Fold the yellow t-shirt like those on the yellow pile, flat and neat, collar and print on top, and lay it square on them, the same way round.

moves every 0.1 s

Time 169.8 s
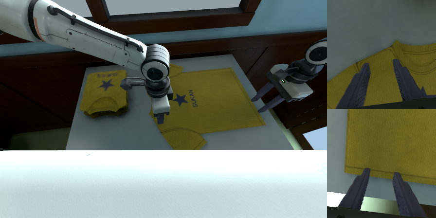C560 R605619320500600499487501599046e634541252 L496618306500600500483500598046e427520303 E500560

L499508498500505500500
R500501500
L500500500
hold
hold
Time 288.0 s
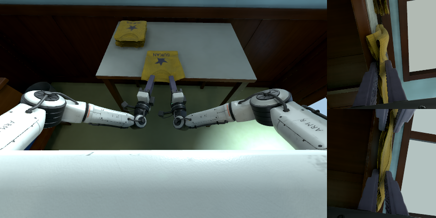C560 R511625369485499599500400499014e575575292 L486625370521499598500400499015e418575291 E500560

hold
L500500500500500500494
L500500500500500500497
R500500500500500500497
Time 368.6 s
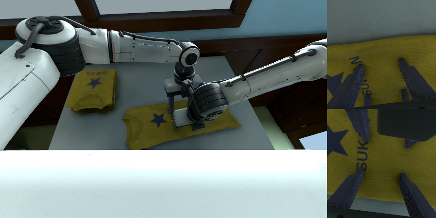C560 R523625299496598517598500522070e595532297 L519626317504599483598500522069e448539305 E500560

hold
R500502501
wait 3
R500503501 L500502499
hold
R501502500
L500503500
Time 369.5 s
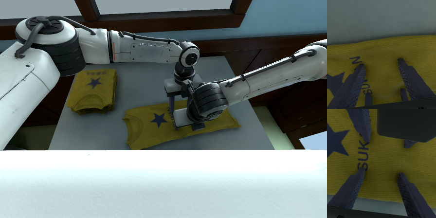C560 R523625299496598517598500522065e595532297 L519626317504598483598500522065e448539305 E500560

hold
L500503499
R500503501
hold
hold
hold
L500502499
hold
hold
L500503500
R501502500
hold
R500503501
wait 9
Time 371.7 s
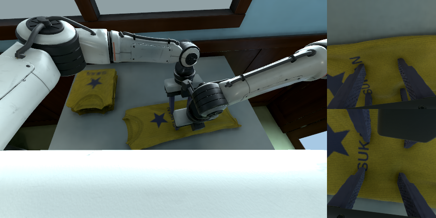C560 R523625299496598517598500522065e595532297 L519626317504598483598500522065e448540305 E500560

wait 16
R501502500500501500495 L500502499499500500495
hold
R500503501 L500503499
hold
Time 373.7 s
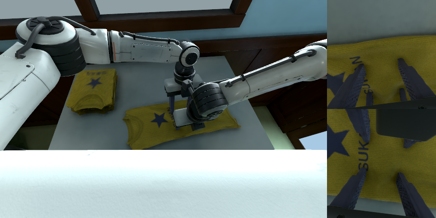C560 R523625299496598517598500521061e595532297 L519626317504598483598500522061e448540305 E500560

R500503500500500500497
L500504500500500500497
R501503500500500500497 L500504500500500500495
hold
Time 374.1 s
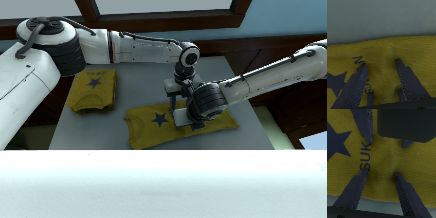C560 R523625299496598518598500521056e595532297 L520626317504598483598500522056e448540305 E500560

L500504499499500500497
hold
R500503500500500500495 L500503500500500500497
hold
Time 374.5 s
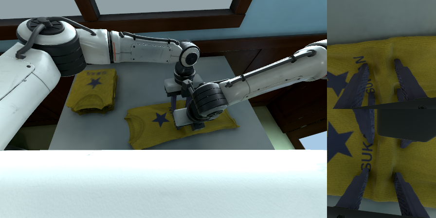C560 R523625299496598518598500521051e595532297 L520626317504598483598500522051e448540305 E500560

R501503500500500500497 L499504500500500500497
hold
R501504500500500500497 L500503500499500500497
hold
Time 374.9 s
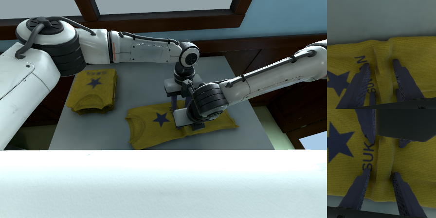C560 R523626299496598518598500521046e595532297 L520626317504598483598500522046e448540305 E500560

R500503500499500500494 L500504499500500500494
hold
hold
hold
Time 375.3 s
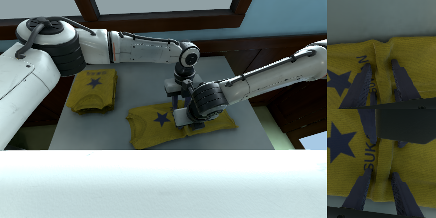C560 R523625299496598517598500521040e595532297 L520626317504598483598500522040e448540305 E500560

R501503500500500500495 L499504499499500500495
hold
R500504500500500500494 L500504500499500500494
hold
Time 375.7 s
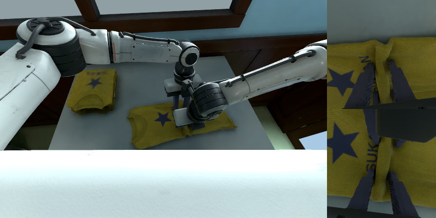C560 R523626300496598518598500521030e595532297 L520626317504598482598500522030e448540305 E500560

R501503500500500500495 L500504500500501500495
hold
R501503500500500500494 L500504500500500500494
hold
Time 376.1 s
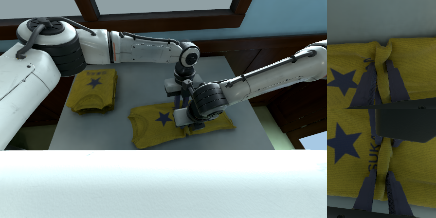C560 R523625300496598518598500521021e595532297 L520626317504598483598500521021e448540305 E500560

R500504499500500500494 L499504500500500500494
hold
R500503499499500500494 L499504500499500500494
hold
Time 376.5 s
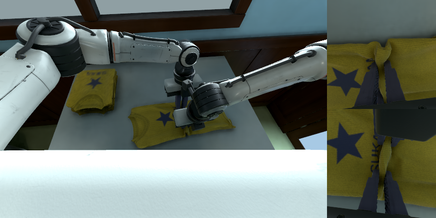C560 R523625299496598518598500521011e595532297 L520626317504598482598500521012e448540305 E500560

R501504500500500500496 L500504500500500500495
hold
L499504500500500500495
R501503500499500500500 L499503500500500500495
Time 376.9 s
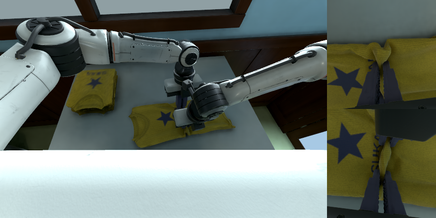C560 R523625299496598518598500521008e595533297 L520626317504598483598499522008e448540305 E500560

hold
R500504500
hold
hold
R501503499
L499504500
R501504500
L499503500
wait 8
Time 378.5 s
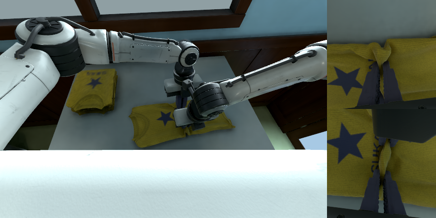C560 R523625299496598518598500521008e596533297 L520626317504598483598499522007e448540305 E500560

L500504500
hold
L499503500
hold
hold
L499504500
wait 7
L500505500
hold
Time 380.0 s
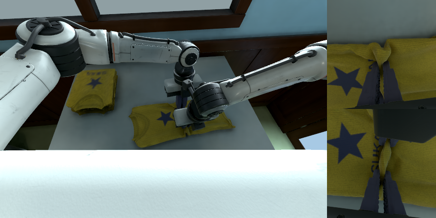C560 R523625300496598518598500521008e596533297 L520626317504598483598500522007e448540305 E500560

L499504500
hold
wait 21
R501503499 L499503500499500501500
R501502499 L499502500
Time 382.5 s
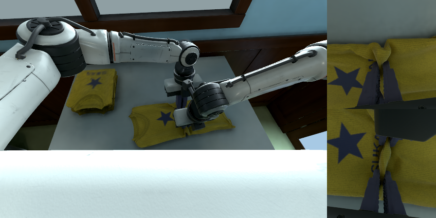C560 R523625299496598518598500521008e596533297 L520625317504598482598500522007e448540305 E500560

hold
R500501499 L498501500
R497497498 L495497499
R493493497 L491493498
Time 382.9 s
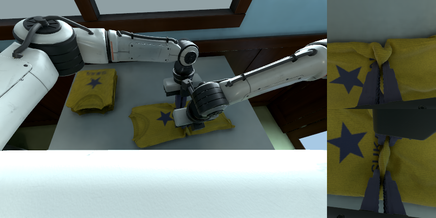C560 R522624299496598517598500521008e595532297 L518624316504598482598500522007e447540305 E500560

R490488497 L490489498
R489486498 L489486498
R489485498 L488484497
R488483497 L488483497
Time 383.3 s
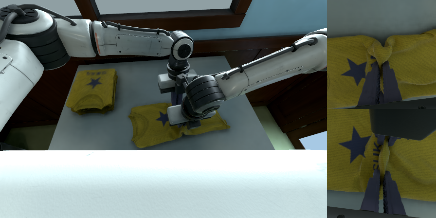C560 R517618298496598517598500521007e591529299 L513618315504598482598500522007e441536306 E500560

R487482497 L488482497
R486482497 L486482497
R485481497 L485480497e486486499
R485480496 L485479497e485484498
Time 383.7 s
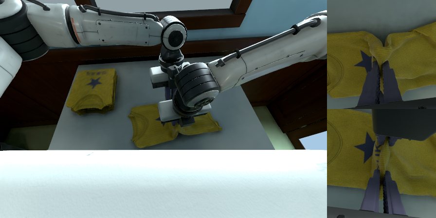C560 R511609296496598517598500521007e585525300 L507609313504598482598500522007e434531305 E500560

R484479496 L484479496
R483478496e483484502 L483478496
R483477497 L483477497
R484476497 L484476497
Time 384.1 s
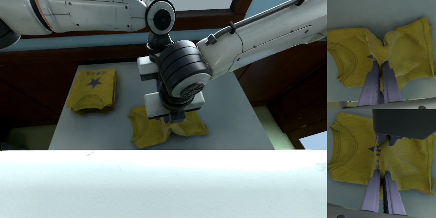C560 R504599295496598517598500521007e578518301 L500599312504598482598500522007e426525304 E500560

R484476497 L483476496
R483475497500499500500 L483475497
R483473498 L484473498e486484493
R484471498 L484471498
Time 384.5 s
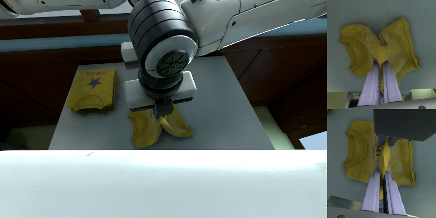C560 R496587293496598517598500522007e572512301 L492587311504598482598500522007e419519301 E500560

R484470498 L484470498
R484470498500499500500 L483470498500499501500
R485471498 L484470498
R486472499500499500500 L485471498499499500500
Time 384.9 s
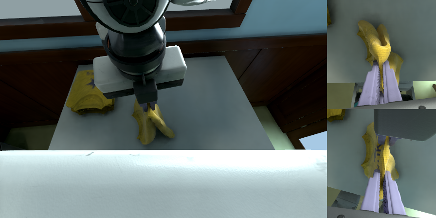C560 R489574293496598517597500523007e566506300 L485574310504598483597500523007e412513297 E500560

R486474499500498500500 L485475499499498500500e489488491
R486477500500497500500 L485478500500497501500
R487479505500494500500 L484479504500494501500
R488481510500491500500 L482480508500491500500
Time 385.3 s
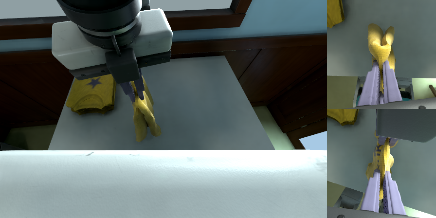C560 R483563294495598517595500530007e560502298 L478563311505598483595501530007e407508294 E500560

R489482516500488500500e496496498 L481481513500488500500
R489483519500485500500 L481483516500485500500
R492485522500483500500 L483485517500484500500
R493488523500483501500 L484488517499483501500
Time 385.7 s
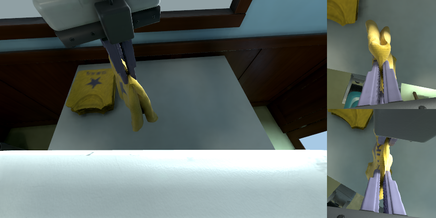C560 R479556303491599514586500552007e559502298 L470556318509598484586500551007e402507290 E500560

R494490523501484501500 L486490517500484501500e496494495
R496492521501485500500 L488492516500485500500e496494495
R497494520501486500500 L490493515500486500500
R497495520501486500500 L491495514501486500500
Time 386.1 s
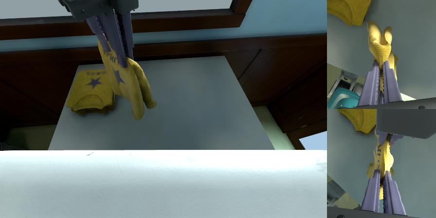C560 R477553312488598513572500570007e559504299 L465553325512598486572501569007e401505288 E500560

R498495520500487500500 L492495514501486501500
R497495519500487500500 L493495513500487500500
R498496519501487500500 L494496513500487500500
R498497519501487500500 L493497513500487500500
